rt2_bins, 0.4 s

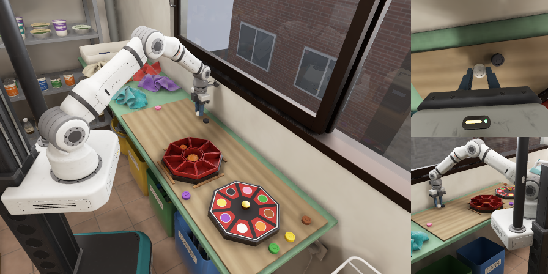R 529 476 872, 0 0 -100, 42 -91 0, 31. Base. Camera 397 -691 1601, 12 79 -61, 99 -10 6

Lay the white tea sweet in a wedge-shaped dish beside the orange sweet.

0 121 61 158 129 127 80 186 128 128 128
